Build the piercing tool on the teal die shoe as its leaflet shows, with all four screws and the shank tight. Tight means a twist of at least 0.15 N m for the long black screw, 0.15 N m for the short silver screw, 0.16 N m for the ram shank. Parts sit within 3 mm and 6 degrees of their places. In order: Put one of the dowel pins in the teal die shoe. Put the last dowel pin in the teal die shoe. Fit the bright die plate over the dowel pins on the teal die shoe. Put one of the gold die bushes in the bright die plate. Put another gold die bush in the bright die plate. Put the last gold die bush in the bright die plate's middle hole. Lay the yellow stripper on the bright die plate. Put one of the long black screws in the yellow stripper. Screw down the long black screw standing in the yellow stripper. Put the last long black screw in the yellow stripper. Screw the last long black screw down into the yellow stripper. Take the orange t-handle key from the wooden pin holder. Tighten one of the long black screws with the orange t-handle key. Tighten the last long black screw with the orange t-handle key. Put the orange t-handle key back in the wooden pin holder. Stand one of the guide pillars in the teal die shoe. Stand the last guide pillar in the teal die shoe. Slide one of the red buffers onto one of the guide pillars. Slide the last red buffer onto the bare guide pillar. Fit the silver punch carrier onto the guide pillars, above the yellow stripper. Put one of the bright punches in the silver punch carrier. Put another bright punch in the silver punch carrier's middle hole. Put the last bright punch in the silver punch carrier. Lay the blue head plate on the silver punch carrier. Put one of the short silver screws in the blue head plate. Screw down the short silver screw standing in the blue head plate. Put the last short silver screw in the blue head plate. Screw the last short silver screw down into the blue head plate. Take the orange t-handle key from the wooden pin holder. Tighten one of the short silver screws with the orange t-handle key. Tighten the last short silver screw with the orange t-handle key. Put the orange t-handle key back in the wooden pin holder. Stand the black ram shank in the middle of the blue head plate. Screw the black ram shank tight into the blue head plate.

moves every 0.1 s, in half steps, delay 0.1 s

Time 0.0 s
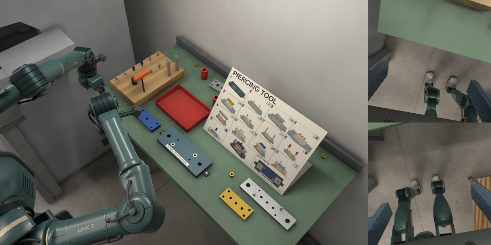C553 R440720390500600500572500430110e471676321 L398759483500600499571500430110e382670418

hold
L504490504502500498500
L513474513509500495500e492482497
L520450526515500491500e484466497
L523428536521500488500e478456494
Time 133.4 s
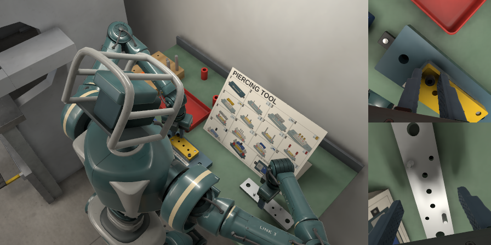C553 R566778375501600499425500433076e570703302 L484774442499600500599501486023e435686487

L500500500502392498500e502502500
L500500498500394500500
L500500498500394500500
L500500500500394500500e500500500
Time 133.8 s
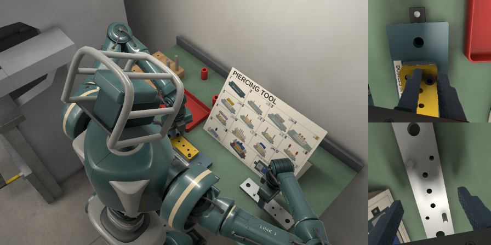C553 R566778375501600500425500433076e570702302 L484774442500600500578500563023e434688488

L500500500500394500500
L502500500500394500500
L500500500500392500500e496502502
L500500500500392498500
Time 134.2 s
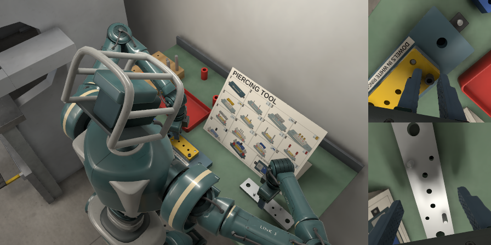C553 R566778375501600499425500433076e570702302 L484774442500600500517500598023e434688488

L500498500502394500500
L500500500500394500500
L500500500500394500500e500500500
L500500500500394500500
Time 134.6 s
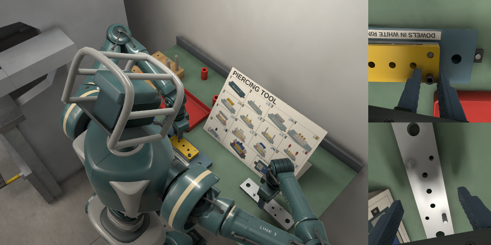C553 R566778375501600499425500433076e570703302 L484774442500600500432500573023e433689488

L500500500500392500500
L500500500500392500500
L500500500500394500500e500500500
L500500500500394500500
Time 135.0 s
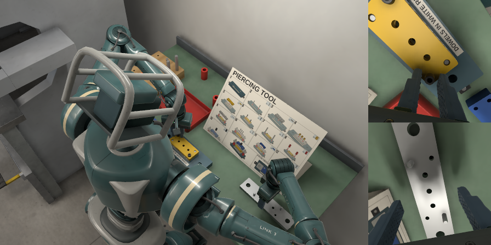C553 R566778375501600499425500433076e570703302 L484774442500600500400500500023e433690488

L500498500500400500500
L500500500500438500500
hold
hold
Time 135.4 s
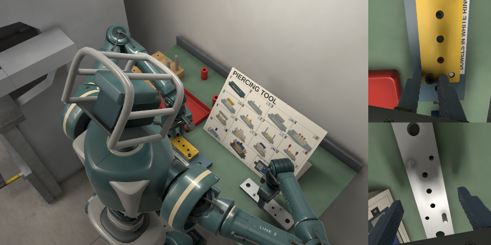C553 R566778375501600499425500433076e570703302 L484774442500600500411500454023e433691489

L500500500500500500477
hold
hold
hold
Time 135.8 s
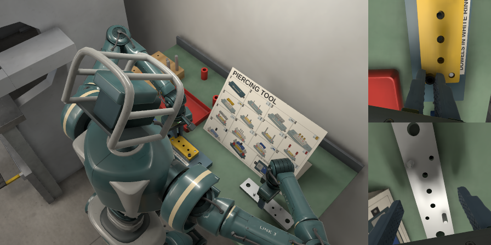C553 R566778375501600500425500433076e570703302 L484774442500600500411500454012e433691489

hold
hold
L500500500500546500500
L500500500500592500500e502490498
L500500500500606500500
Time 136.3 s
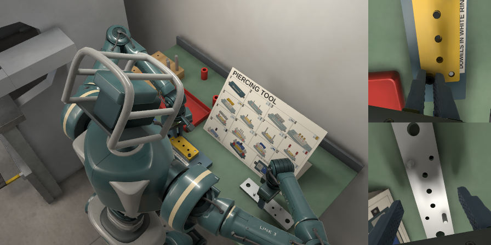C553 R566778375501600499425500433076e570703302 L484774442500600500403500477012e433690489

L500500500500606500500
L500500500500606500500e506494497
L500500500500606500500
L500500500500606500500
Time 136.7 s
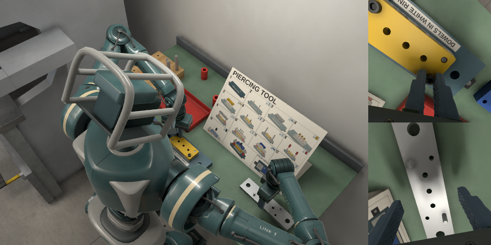C553 R566777375501600500425500433076e570702302 L484774442500600500416500555012e434689488

L500500500500606500500
L500500500500608500500e502492498
L500500500500608500500
L500500500500606500500
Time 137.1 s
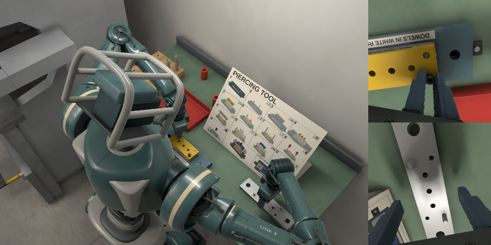C553 R566778375501600499425500433076e570703302 L484774442500600500483500599012e434688488

L500500500500606500500e502494498
L500500500500606500500
L500500502500608500500
L500500502500608500500e502494498
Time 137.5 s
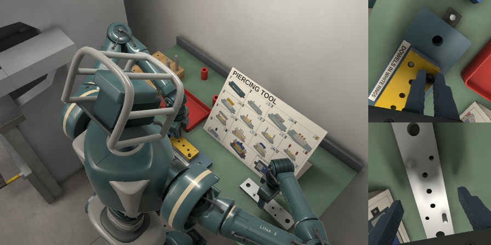C553 R566778375501600499425500433076e570703302 L484774442500600500560500580012e434688488

L500500502500606500500
L500500502500606502500
L500500502502606500500
L500500502500606500500e502490496
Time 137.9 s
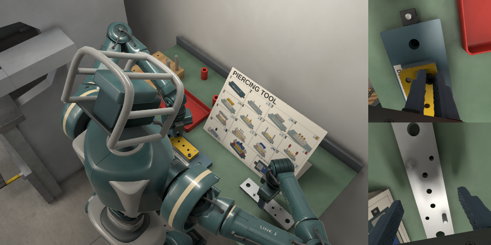C553 R566778375501600500425500433076e570702302 L484774442499600500599501510012e435687488

L500500502500608500500
L500500502502608500500
L500500502502606500500
L500500502500606500500e504494496
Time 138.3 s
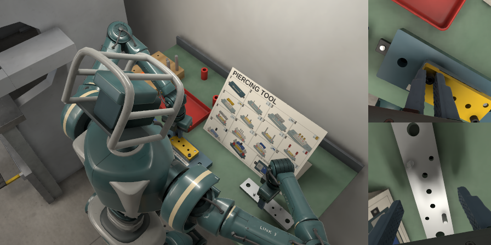C553 R566778375501600499425500433076e570703302 L484774442500600500575500434012e435686487

L500500502500606502500
L500500502500606502500
L500500502500608500500
L500500502500608500500e502494498
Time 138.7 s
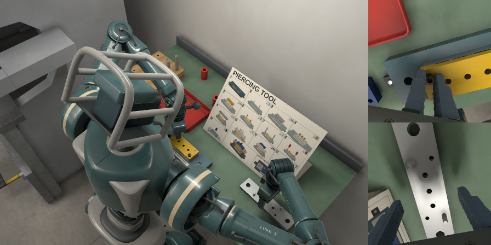C553 R566778375501600500425500433076e570703302 L484774442500600500503500400012e435686487

L500500502500598500511
L500500502502560500500
L500500500500522500500
L500500498500504500500
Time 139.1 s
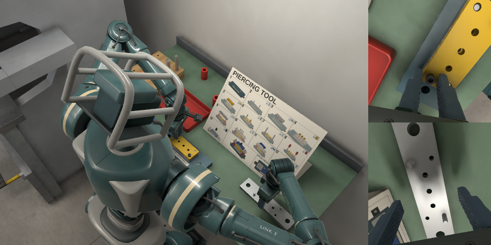C553 R566778375501600500425500433076e570702303 L484774442500600501448500415023e435685487

hold
L500500500
hold
hold
L500500500500454500500
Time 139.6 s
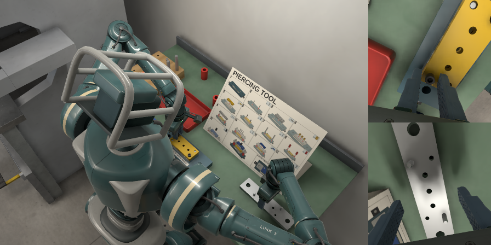C553 R566778375501600499425500433076e570702302 L484774442500600500447500415023e435685487

L500500500500408500500e500500500
L500500500500394500500
L500500500500394500500
L500500500500394498500e498502500
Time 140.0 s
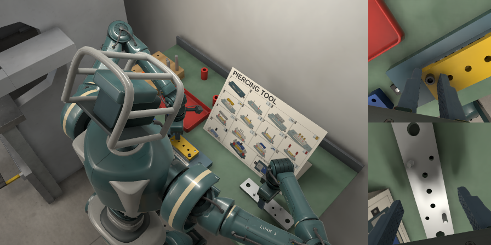C553 R566778375501600499425500433076e570702302 L484774442499600500520500402023e435686487

L500500500500394498500
L500500500500394500500
L500500500500392500500e500500500
L500500500500392500500
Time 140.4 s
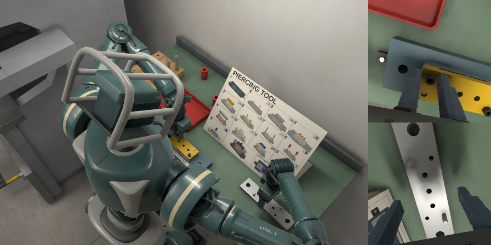C553 R566778375501600499425500433076e570703302 L484774442500600500585500448023e435686487

L500500498500394500500
L500500500500394500500
L500500500500394498500e498500502
L500500500500392498500
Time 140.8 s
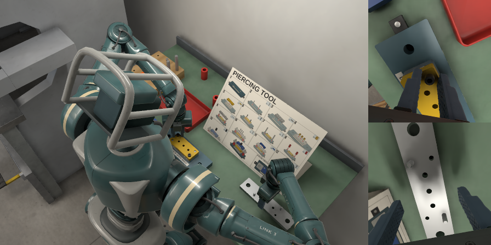C553 R566777375501600500425500433076e570703302 L484774442500600500596500526023e434687488

L500500500500392500500
L500500500500394500500e500504500
L500500500500394500500
L500500500500394500500
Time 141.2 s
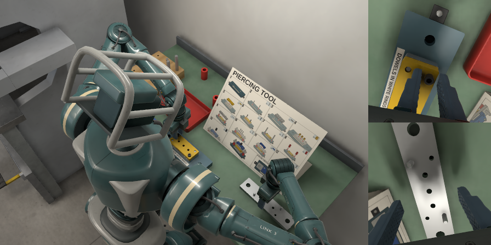C553 R566778375501600499425500433076e570703302 L484774442500600500546500589023e434688488

L500500500500394500500e500502500
L500500500500394500500
L500500500500392500500
L500500500502392500500e502502500
